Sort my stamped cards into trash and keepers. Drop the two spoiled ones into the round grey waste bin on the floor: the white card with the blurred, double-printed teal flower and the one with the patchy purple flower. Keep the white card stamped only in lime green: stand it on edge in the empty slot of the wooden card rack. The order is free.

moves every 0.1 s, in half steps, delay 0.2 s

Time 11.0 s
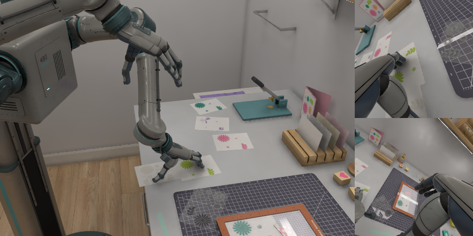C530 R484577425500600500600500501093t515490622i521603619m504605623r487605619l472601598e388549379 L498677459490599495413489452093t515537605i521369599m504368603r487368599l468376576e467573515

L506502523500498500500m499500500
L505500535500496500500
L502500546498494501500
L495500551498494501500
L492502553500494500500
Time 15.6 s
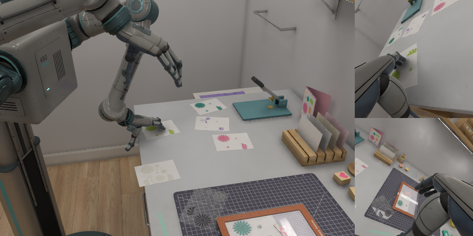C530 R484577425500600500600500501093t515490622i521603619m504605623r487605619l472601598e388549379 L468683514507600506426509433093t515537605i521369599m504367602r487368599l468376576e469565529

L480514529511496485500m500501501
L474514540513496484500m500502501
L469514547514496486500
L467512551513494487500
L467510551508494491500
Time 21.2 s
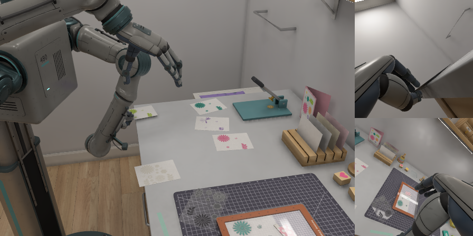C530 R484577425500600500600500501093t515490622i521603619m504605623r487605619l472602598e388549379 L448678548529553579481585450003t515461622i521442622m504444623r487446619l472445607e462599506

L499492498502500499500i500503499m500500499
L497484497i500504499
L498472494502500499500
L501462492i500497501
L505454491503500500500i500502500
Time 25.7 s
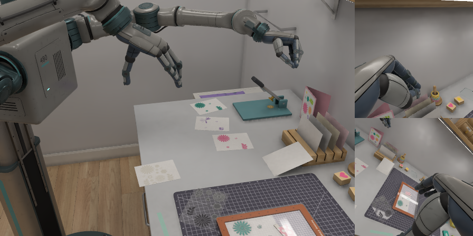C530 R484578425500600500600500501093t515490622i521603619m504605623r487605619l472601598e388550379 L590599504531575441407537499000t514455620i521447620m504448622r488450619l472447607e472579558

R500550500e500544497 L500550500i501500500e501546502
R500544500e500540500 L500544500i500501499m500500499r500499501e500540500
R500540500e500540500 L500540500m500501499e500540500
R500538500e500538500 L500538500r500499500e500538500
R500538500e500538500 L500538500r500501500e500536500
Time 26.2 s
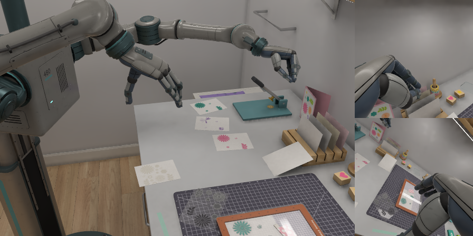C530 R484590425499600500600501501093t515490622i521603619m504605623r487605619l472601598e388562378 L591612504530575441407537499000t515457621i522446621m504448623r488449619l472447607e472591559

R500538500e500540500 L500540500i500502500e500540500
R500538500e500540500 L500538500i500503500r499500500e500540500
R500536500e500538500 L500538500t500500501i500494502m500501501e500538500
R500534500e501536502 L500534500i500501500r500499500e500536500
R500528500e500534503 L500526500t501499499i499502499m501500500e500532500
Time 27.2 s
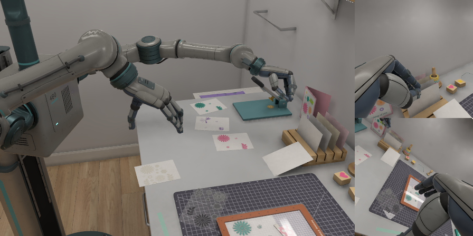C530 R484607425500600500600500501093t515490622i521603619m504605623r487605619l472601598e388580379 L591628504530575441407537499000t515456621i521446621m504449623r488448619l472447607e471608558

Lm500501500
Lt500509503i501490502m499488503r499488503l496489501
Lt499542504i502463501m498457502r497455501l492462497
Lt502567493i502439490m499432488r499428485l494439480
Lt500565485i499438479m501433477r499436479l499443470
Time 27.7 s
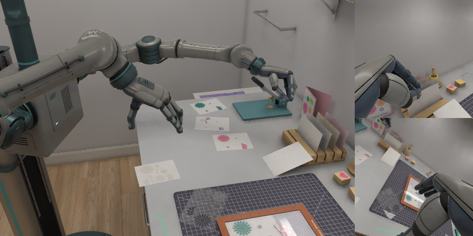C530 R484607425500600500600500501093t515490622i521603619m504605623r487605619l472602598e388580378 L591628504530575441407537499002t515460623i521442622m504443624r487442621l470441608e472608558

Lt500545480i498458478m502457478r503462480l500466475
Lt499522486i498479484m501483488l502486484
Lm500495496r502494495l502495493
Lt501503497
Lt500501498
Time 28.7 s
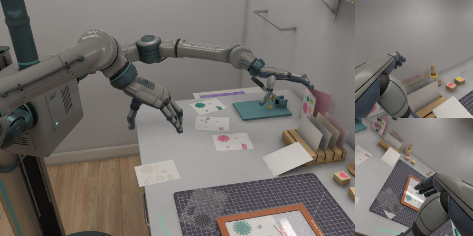C530 R484607425500600500600500501093t515490622i521603619m504605623r487605619l472601598e388580378 L589630502530577444407536500093t515537605i521370599m504368603r488367600l468376577e471607558

L468562462533504511500
L468572459536508512500
L472576463537510510500
L476578465537512510500
L480576470536510509500
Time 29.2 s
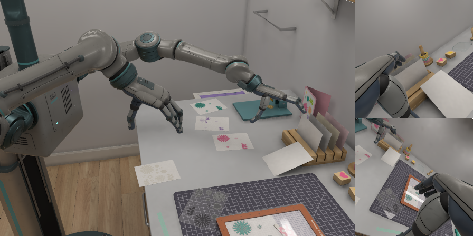C530 R484607425500600499600500501093t515490622i521603619m504605623r487605619l472602598e388580378 L581649491519594470404524514093t515537605i521370599m504368603r488367600l468376577e472603550

L485570473531508506500
L490556479524504504500
L494540487517502504500
L495524491511500501500
L499514496
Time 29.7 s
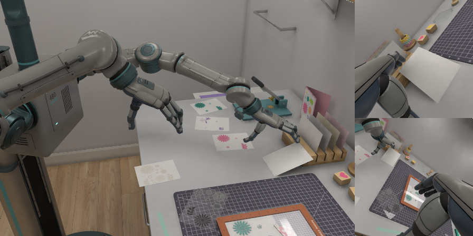C530 R484607425500600499600500501093t515490622i521603619m504605623r487605619l472602598e388580378 L577665486512599493404513524093t515537605i521370599m504368603r488367600l468376577e473608539

hold
L500500500500500500500
hold
hold
L497502500
L494504499
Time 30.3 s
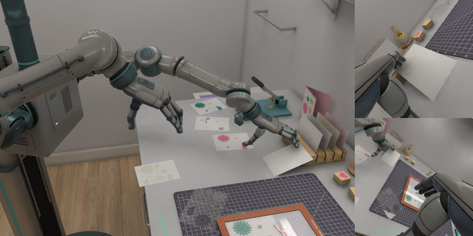C530 R484607425500600500600500501093t515490622i521603619m504605623r487605619l472601598e388580378 L577668485512599497404512524093t515537605i521370599m504368603r488367600l468376577e473610535

L493504501
L493504504
L493506504
L496508501
L499508498
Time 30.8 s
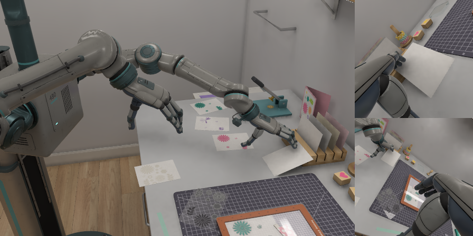C530 R484607425500600500600500501093t515490622i521603619m504605623r487605619l472601598e388580378 L575669485512599497404512524093t515537605i521370599m504368603r488367600l468376577e473608538

L500508497
L500508500
L500500500
hold
hold
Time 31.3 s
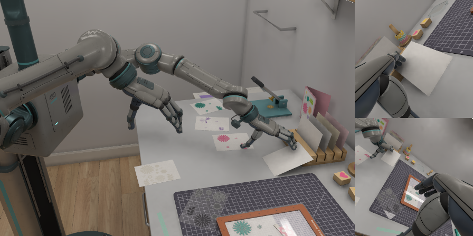C530 R484607425500600500600500501093t515490622i521603619m504605623r487605619l472602598e388580378 L575670485513599497404513525093t515537605i521370599m504367602r488367600l468376577e473609537

hold
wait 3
L497502500501500502500
L490504501
L483506498501500504500m500501500
L480504498502500506500
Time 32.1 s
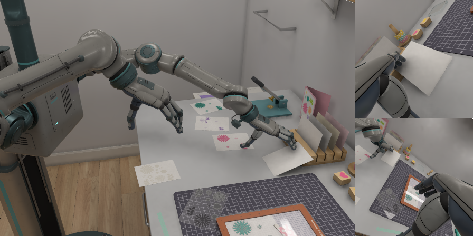C530 R484607425500600500600500501093t515490622i521603619m504605623r487605619l472602598e388580378 L574670485512599497404512525093t515537605i521370599m504367603r488367600l468376577e473609537

L480502498502500506500m501502500
L479502497501500507500
L479500497501500507500
L482498497502500506500
L485500497502500506500m499499500
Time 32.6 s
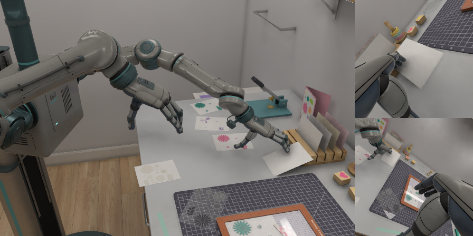C530 R484607425500600500600500501093t515490622i521603619m504605623r487605619l472601598e388580378 L568671484506600498403506525093t515537605i521370599m505369602r488367600l468376577e473605540

hold
hold
hold
L502494499500498500500
L502486496500496500500
L509484489500486497500
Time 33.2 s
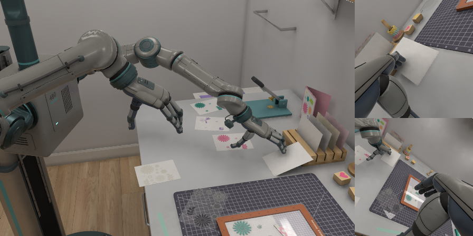C530 R484607425500600500600500501093t515490622i521603619m504605623r487605619l472601598e388580378 L566671484503600499403504525093t515537605i521370599m504368602r488367600l468376577e473604540

L517488483499478496500
L516494482501478494500
L511498485501484494500
L506500492500492497500
hold
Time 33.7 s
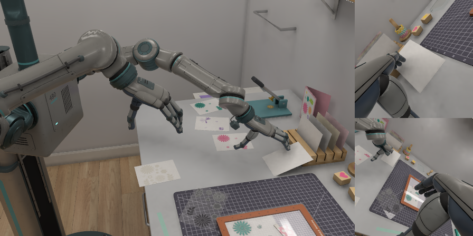C530 R484607425500600500600500501093t515490622i521603619m504605623r487605619l472602598e388580378 L569668480506600500401506510093t515537605i521370599m504368602r488367600l468376577e472604532

hold
L500500500500500500500
hold
Lt516490507i501498499m500499500
Lt548461511i503497499m500496501r499498499l499500500
Lt566426499i504492496m501486496r497497498l497501502
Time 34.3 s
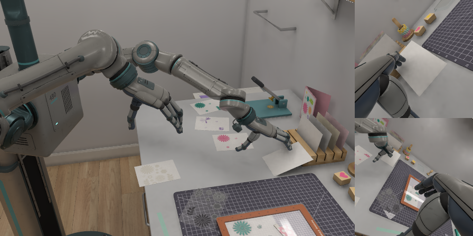C530 R484607425500600500600500501093t515490622i521603619m504605623r487605619l472601598e388580378 L570668480507600500401507508093t515537605i521370599m504368602r488367600l468376577e472605531

Lt552400476i505492495m501485495r496496497l495503503
Lt506396460r496495496l494503504
Lt478426467i502498497m500498500l495503503
Lt470460483m500500501
Lt482487496m500499499r499498499
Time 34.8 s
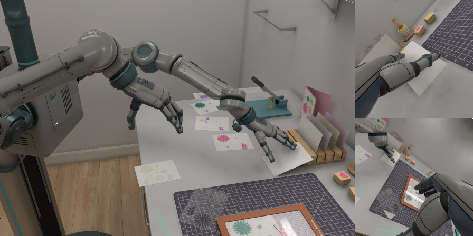C530 R484607425500600500600500501093t515490622i521603619m504605623r487605619l472601598e388580378 L570668480507600500401507508050t583421583i527360593m504352598r484362596l462379580e472605531

Lt490495499r500498499
L503504500r500498498
L506508501
L506508501r500499498
L506506501r500500499
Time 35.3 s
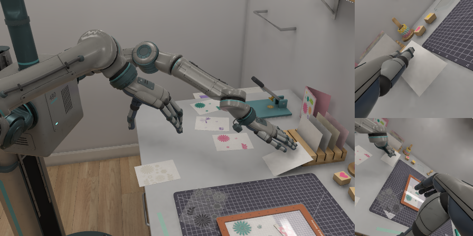C530 R484607425500600500600500501093t515490622i521603619m504605623r487605619l472601598e388580378 L570669480507600500401507508026t556396574i527360592m504351597r483359593l461380581e472605531

L503506500
L500508500r500501500
L500508500
L500508500
L500508500r500500501
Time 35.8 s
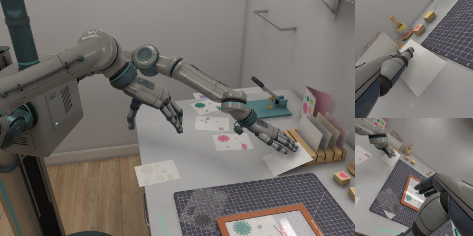C530 R484607425500600500600500501093t515490622i521603619m504605623r487605619l472601598e388580378 L571671480507600500401507508026t556396574i527360592m504351597r483359592l461380581e472608530

L500498500m500499500
hold
Lm500501501
Lm500501501
Lm500499499r500500499
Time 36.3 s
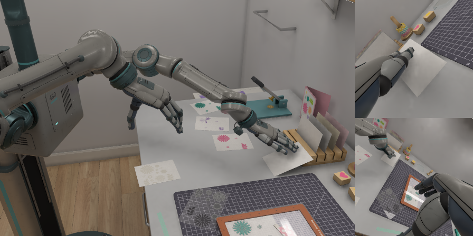C530 R484607425500600500600500501093t515490622i521603619m504605623r487605619l472601598e388580378 L571671480507600500401507508026t556396574i527360592m504349596r483359593l461380581e472608529

Lm500501501
Lm500501501
L500502500
L497504500r500500501
L494506499
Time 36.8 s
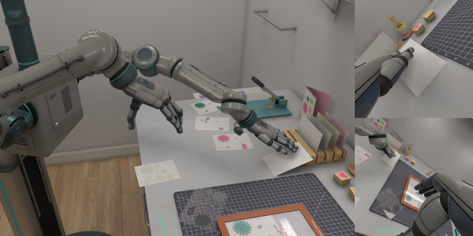C530 R484607425500600500600500501093t515490622i521603619m504605623r487605619l472601598e388580378 L571671480507600500401507508026t556396574i527360592m504350596r483359592l461380581e472608529

L490504501500500503500r499500500
L484504500499500506500
L483504498499500506500r500500499
L482504497501500504500m500502502
L482502497501500507500m500502503
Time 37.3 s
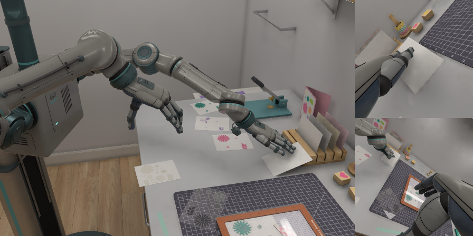C530 R484607425500600500600500501093t515490622i521603619m504605623r487605619l472602598e388580378 L568672480505600499400505508026t556396574i527360592m504349595r482359593l461380581e472606531

L481498495500500513500m500502503r500500501
L481498495500500513500m500502503
L482498497502500512500m500502503
L489498499
L494500499501500504500m500503503r500500499
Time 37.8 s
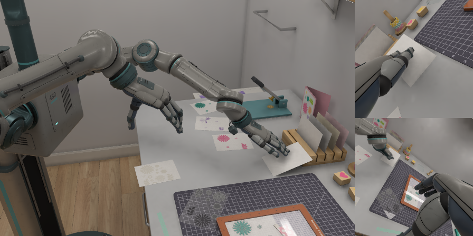C530 R484607425500600500600500501093t515490622i521603619m504605623r487605619l472601598e388580378 L563671478497600500400497508026t556396574i527360592m504350596r482359593l461380581e472604532

Lm500504504
Lm500503503
Lm500501501
L503498500
L503492500499500498500r500500501
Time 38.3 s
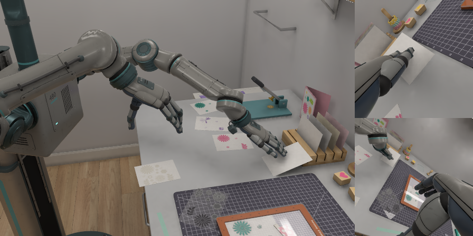C530 R484607425500600500600500501093t515490622i521603619m504605623r487605619l472601598e388580378 L562671478495600501400495508025t556396574i527360592m504351598r482359592l461380581e472604532

L507486502499500493500
L517482504499500483500m500499499
L526486507498500473500
L532490507497500469500
L535492505497500466500
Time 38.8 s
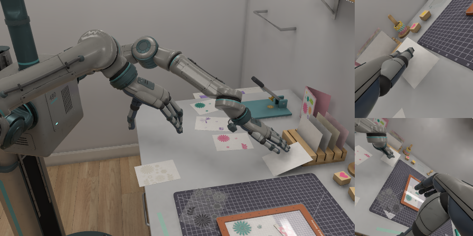C530 R484607425500600500600500501093t515490622i521603619m504605623r487605619l472602598e388580378 L565668479505600500400505508025t556396574i527360592m504351598r482359593l460380581e472601533

L538492505497500466500r500500499
L539490504497500466500
L542490504497500466500
L535494502496500470500
L528494503496500477500
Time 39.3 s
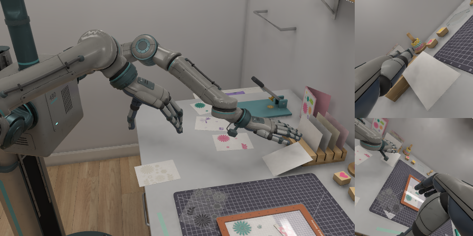C530 R484607425500600500600500501093t515490622i521603619m504605623r487605619l472601598e388580378 L576665480535594498407535507026t556396574i527360592m504350597r482359593l460380581e471600534

L518496500498500486500r500500501
L507498499
hold
hold
hold
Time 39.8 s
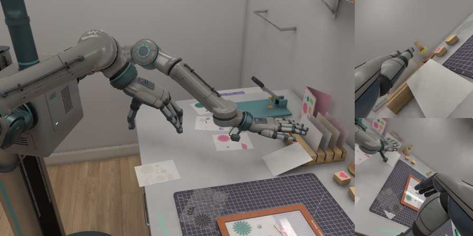C530 R484607425500600500600500501093t515490622i521603619m504605623r487605619l472601598e388580378 L582664480548587496413548507026t556396574i527360592m504350597r482359593l460380581e472603532

Li498505507m500513513r502511512l503505506
Li497505507m499516515r503513513l504504505
Li497505506m499516514r503514513l505504505
Li497508508m500518512r503515511l503504505
Li498509508m500519510r502513509l502505505
Li499509507m500517508r501513508l501505505
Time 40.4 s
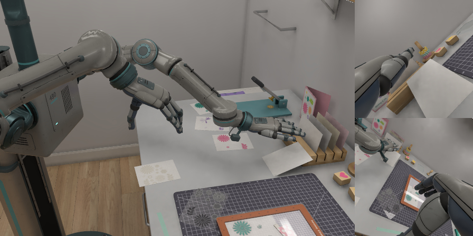C530 R484607425500600500600500501093t515490622i521603619m504605623r487605619l472601598e388580378 L582664480548587496413548507015t556396574i524366599m504366612r485372607l465384587e472603532

Li499510507m500513505r501513507l501507506
Li500508506m500510503r501511505l501507505
Li500507505m500508501l501509506
Li500507505m500506500
Li499510505m500504500l501504503
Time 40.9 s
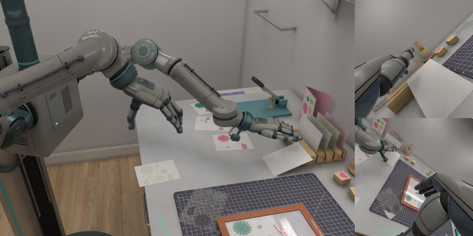C530 R484607425500600500600500501093t515490622i521603619m504605623r487605619l472601598e388580378 L582664481548587496413548507000t556396574i522380610m504389623r487392619l467394595e472603532

Li499510505l501503502
Li499511505l501501501
L507502502
L515504503
L524506504
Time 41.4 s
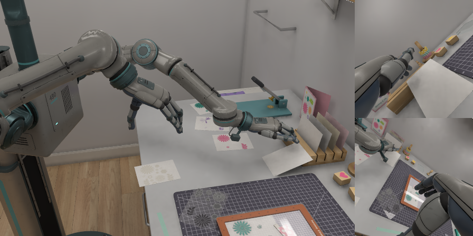C530 R484607425500600500600500501093t515490622i521603619m504605623r487605619l472602598e388580378 L582664481548587496413548507000t556396574i521394618m504395623r488394619l468400599e472603532

L528506505
L525506505
L520504502
L511500501500500500500
hold
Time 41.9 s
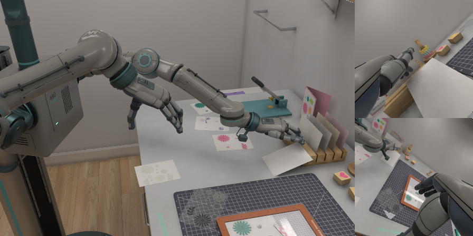C530 R484607425500600500600500501093t515490622i521603619m504605623r487605619l472601598e388580378 L589666482548588496413548506000t556396574i521396619m504395623r488394619l468400599e472611528

hold
hold
L500504500
L503508500
L504510502
L506508501
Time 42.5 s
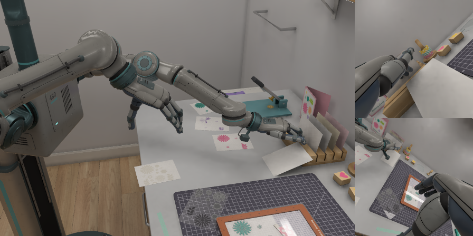C530 R484607425500600500600500501093t515490622i521603619m504605623r487605619l472602598e388580378 L589666482548588496413548507000t556396574i521396619m504395623r488394619l468400599e472613527

L503506500
L500508500
L500510500
L500510500
L500508500
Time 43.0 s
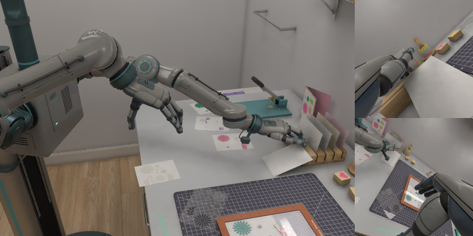C530 R484607425500600500600500501093t515490622i521603619m504605623r487605619l472602598e388580378 L590668482548588496413548507000t556396574i521396619m504395623r488394619l468400599e472616526

L500508500
L500510500
L500512500m500501500
L500498500m500502500
Lm500504501
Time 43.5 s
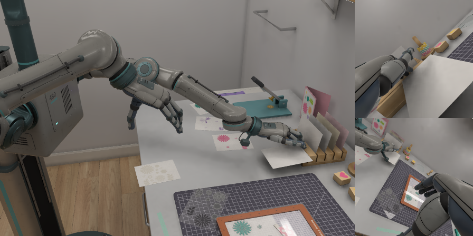C530 R484607425500600500600500501093t515490622i521603619m504605623r487605619l472601598e388580378 L590670482549587496413549507000t556396574i521396619m504394623r488394619l468400599e472617525

Lm501505501
Lm500501500
hold
hold
L494502499m500500501
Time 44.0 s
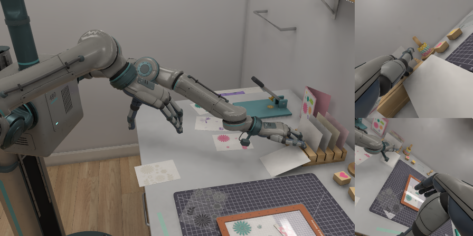C530 R484607425500600500600500501093t515490622i521603619m504605623r487605619l472601598e388580378 L590670482549587496413549507000t556396574i521396619m504396623r488394619l468400599e472617526

L489500499
L483500498
L479500497m501503501
L476500496m501504501
L476502496m501505500
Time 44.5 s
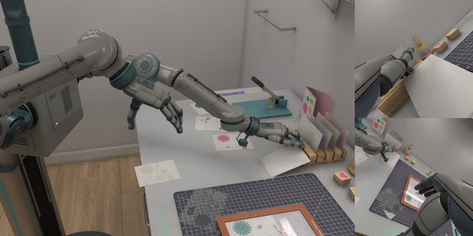C530 R484607425500600500600500501093t515490622i521603619m504605623r487605619l472601598e388580378 L588670482548587496413548507000t556396574i521396619m504394623r488394619l468400599e472613527

L476504496500500500500
L476506496m499504499
L479506497m499501499
L483504498m499498500
L490502501m500497500
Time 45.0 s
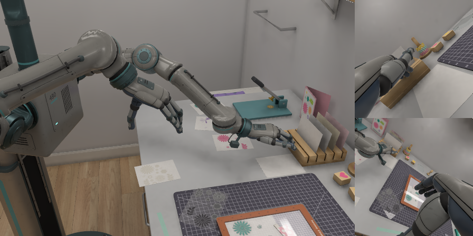C530 R484607425500600500600500501093t515490622i521603619m504605623r487605619l472602598e388580378 L581671481549587496413549507000t556396574i521396619m505398623r488394619l468400599e472606530

L497500500m500497500
hold
hold
L494498499501500507500
L485496497501500517500
L473492496503502529500
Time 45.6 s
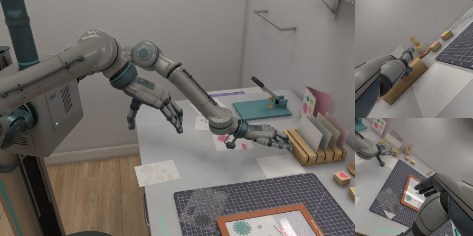C530 R484607425500600500600500501093t515490622i521603619m504605623r487605619l472601598e388580378 L578671480548588497412548507000t556396574i521396619m504395623r488394619l468400599e472604531

L465490493505502537500
L464488488505504543500
L464488485503504544500
L464490485504504546500
L467490486505504543500
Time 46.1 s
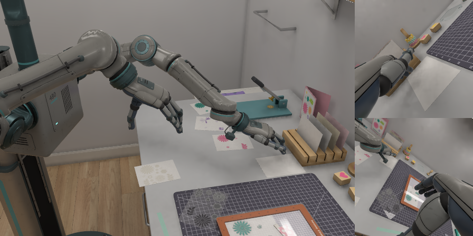C530 R484607425500600500600500501093t515490622i521603619m504605623r487605619l472601598e388580378 L570669478519598498402519509000t556396574i521396619m504395623r488394619l468400599e471600532

L474492488504504533500
L484496493502504522500
L492498496
hold
L500498500500500500500
